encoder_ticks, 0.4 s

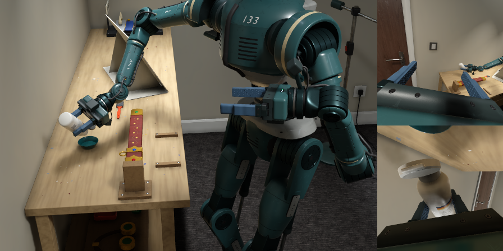R joints 47 69 -92 96 -63 -32 119, 534 -353 120, 94 19 -28, -28 89 -37, 48. L joints -2 33 47 130 -72 77 -38, 366 309 436, 67 -74 -7, -74 -66 -13, 110. Torso joints 470. Base. Camera 942 1068 890, -46 -75 -48, -85 53 -2
2578,2833,1004,3143,1327,1688,3400,48,2020,2422,2587,3527,1225,2927,1617,110,470,0,0,2048

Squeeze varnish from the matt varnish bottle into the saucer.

2569,2821,1010,3125,1286,1694,3458,46,2020,2422,2587,3527,1225,2927,1616,110,470,0,0,2048
